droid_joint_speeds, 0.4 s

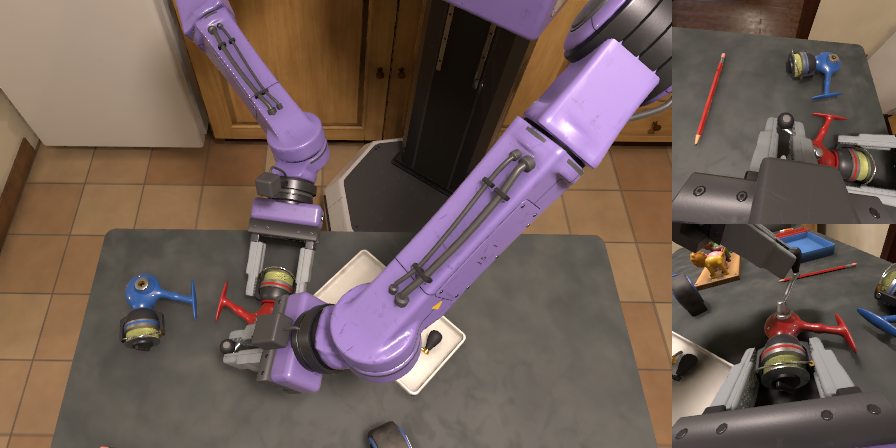R joints 62 22 85 91 -22 51 74, 600 64 23, 81 43 -39, 47 -88 0, 56. L joints 110 11 19 61 50 -44 -87, 698 101 84, 34 -65 -68, -89 -46 0, 17. Torso joints 720. Camera 778 302 713, -39 -30 -87, -60 80 0

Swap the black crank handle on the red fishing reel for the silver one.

[0.00, 0.00, 0.00, -0.01, 0.00, 0.00, 0.00, 0.51, 0.19, -0.02, 0.14, 0.50, -0.01, 0.44, -0.25, 1.00, 0.000]
